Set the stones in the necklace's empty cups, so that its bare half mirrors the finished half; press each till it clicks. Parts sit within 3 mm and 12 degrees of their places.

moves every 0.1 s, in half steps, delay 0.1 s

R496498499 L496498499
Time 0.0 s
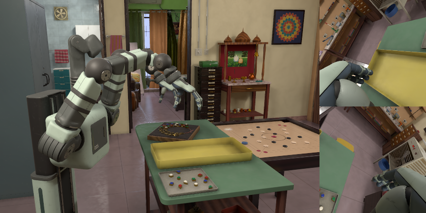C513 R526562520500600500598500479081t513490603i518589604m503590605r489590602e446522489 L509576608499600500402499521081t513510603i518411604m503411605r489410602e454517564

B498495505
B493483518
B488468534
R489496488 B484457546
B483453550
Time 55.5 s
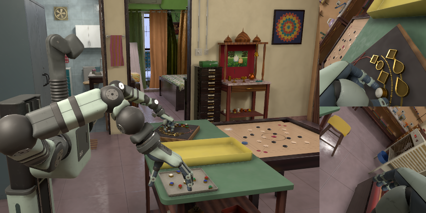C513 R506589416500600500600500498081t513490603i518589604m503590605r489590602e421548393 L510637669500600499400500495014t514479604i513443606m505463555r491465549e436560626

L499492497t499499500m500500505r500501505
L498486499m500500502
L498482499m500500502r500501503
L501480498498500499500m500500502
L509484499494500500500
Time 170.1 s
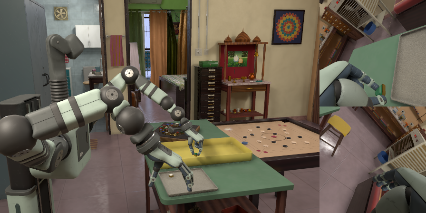C513 R506589415500600500600500498081t513490603i518589604m503590605r489590602e420548393 L537627559500600500407500538004t513472604i513447605m506462553r492465547e458535585

L467500626500462500500
L467500626500460500500
L467500626500460500500
L468500624500460500500
L466500624500460500500
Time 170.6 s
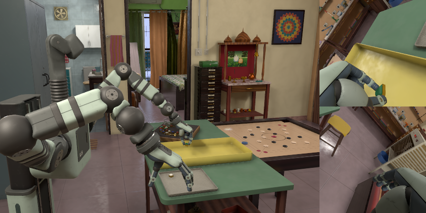C513 R506589415500600500600500498081t513490603i518589604m503590605r489590602e420548393 L528627592500600499400500502004t513472604i513447605m506462553r492464547e447533598

L466500624501460503500
L468498624502460501500
L468498624500460500500
L468500624500462500500
L468502624500462500500
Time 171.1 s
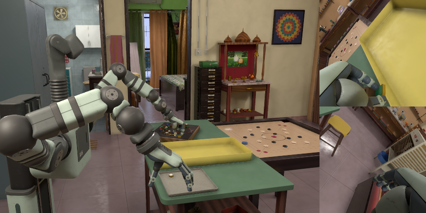C513 R506589415500600500600500498081t513490603i518589604m503590605r489590602e420548393 L520627626500600499406500465004t513472604i513447605m506462553r492464547e441536607

L469502616500460500500
L472504600502460501500
L478508579502464501500
L483512558500470500500
L488512538500478500500
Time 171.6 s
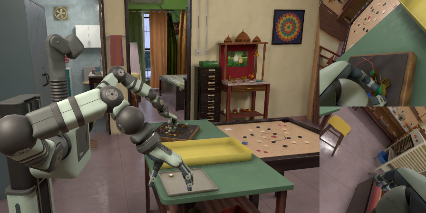C513 R506589416500600500600500498081t513490603i518589604m503590605r489590602e420548393 L513629652500600499424499435004t513472604i513447605m506462553r492464547e441540611

L494508519500488500500
L498506506502494501500
L498502499
hold
hold
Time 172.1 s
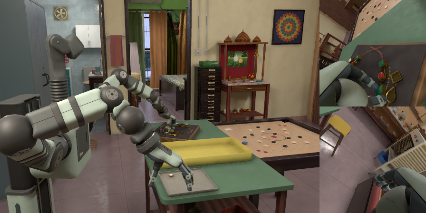C513 R506589415500600500600500498081t513490603i518589604m503590605r489590602e420548393 L512631656499600500430500429004t513472604i513447605m506462553r492464547e443542612

hold
hold
hold
L499498496
hold
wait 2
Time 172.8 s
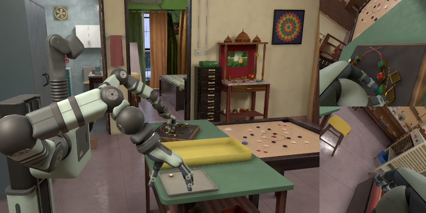C513 R506589415500600500600500498081t513490603i518589604m503590605r489590602e420548393 L512631656499600500430500429004t513472604i513447605m506462553r492464547e443542611

L498504499
L498510499
L499514497499500497500
L499516497
L498514499e501512509
L498510499
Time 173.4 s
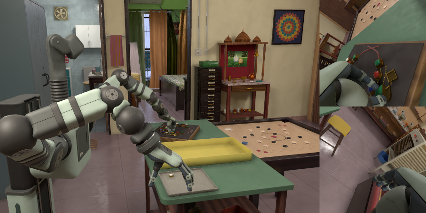C513 R506589416500600500600500498081t513490603i518589604m503590605r489590602e420548393 L513634656500600499430500429004t513472604i513447605m506462553r492464547e443544613

L498506499
L498504499
L498504499
L498502499
L498502499
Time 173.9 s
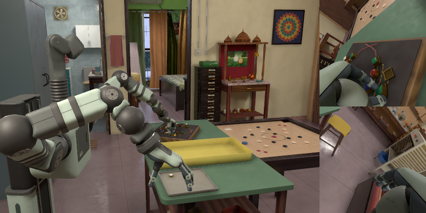C513 R506589416500600500600500498081t513490603i518589604m503590605r489590602e420548393 L513636656500600499430500429004t513472604i513447605m506462553r492464547e444545613

hold
L498502499
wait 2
Lt501496499i501504499
Lt500501500i500501500
L498500499i500499500
Lt500501500
Lt500501500i500499500
Lt500501500i500499500
Lt500504500i500496500
Lt500503500i500496500
Lt500503500i500497500m500500501r500500501
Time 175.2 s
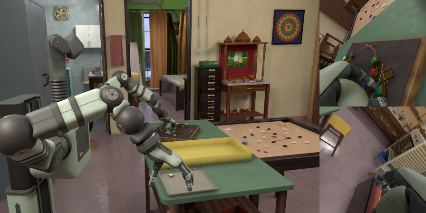C513 R506589416500600500600500498081t513490603i518589604m503590605r489590602e420548393 L513637656500600499430500429011t512476605i513443605m506462553r492464547e444545613

Lt500502500i500499500m500501504r500501504
L498494499i500501500m500502506
L498488499m500501506r500501505
L497482501m499500505r500501504
L499480504498500499500r500501504
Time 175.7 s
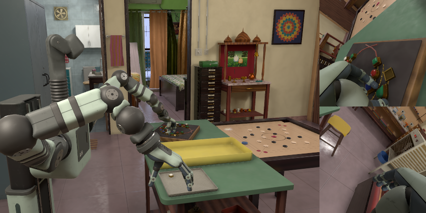C513 R506589416500600500600500498081t513490603i518589604m503590605r489590602e420548393 L513635656500600499429500429012t512478604i513443605m506464560r492466553e443544613

L506484508495500496500
L512490514492500491500m500500502
L513496517494500492500
L512500514
L508504507
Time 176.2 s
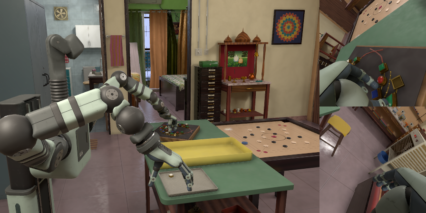C513 R506589416500600500600500498081t513490603i518589604m503590605r489590602e420548393 L515633659505600495430500429012t512478604i513443605m505464562r492467555e442546615

L502508501
L498510499
L496512499t501501500
L496518501
L497524501
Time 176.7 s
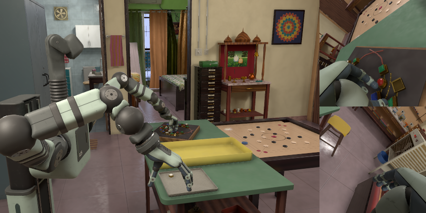C513 R506589415500600500600500498081t513490603i518589604m503590605r489590602e420548393 L517634659505600495429501429012t512478604i513443605m505464562r492467555e443547616

L497526501
hold
L496524501t502502501
hold
Lt503502501
hold
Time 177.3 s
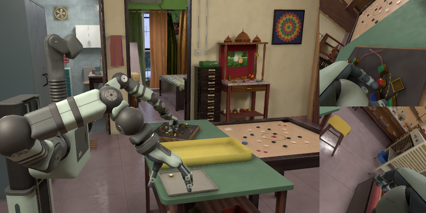C513 R506589415500600500600500498081t513490603i518589604m503590605r489590602e421548393 L517634659505600495429500429012t511478604i513443605m505464562r492467555e444548616

L495510496
L495486488t504502502
L497468472
L494462448t501501500
L490470421500502500500t499499499
L492480396t498499499
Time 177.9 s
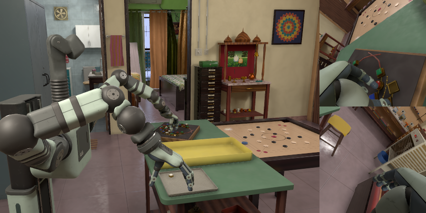C513 R506589416500600500600500498081t513490603i518589604m503590605r489590602e420548393 L516629651505600495429500429014t515480605i513443605m505464562r492467555e441540611

L494490382
L493496378501502503500
L493498380e514470452
L491498379e516476451
L491498379499502502500
